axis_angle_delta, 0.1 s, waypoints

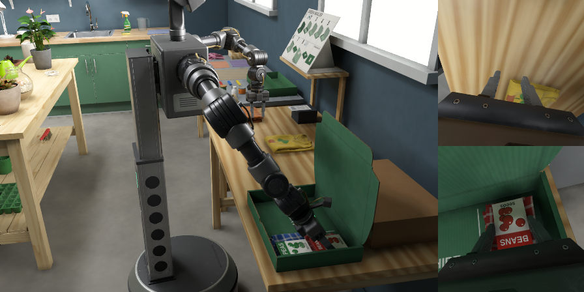R 350 -750 851, 61 -8 -79, -11 -99 1, 68. L 474 199 931, -2 -14 -99, 99 -11 0, 44. Base. Camera -238 -1686 1658, 23 88 -41, 96 -27 -2

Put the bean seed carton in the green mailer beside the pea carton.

right position: 0.0 0.0 0.0; gripper: 7.8
left position: 0.0 0.0 0.0; rotation: 0.39 -0.67 -0.63 0.4
base: 0.0 0.0 0.0
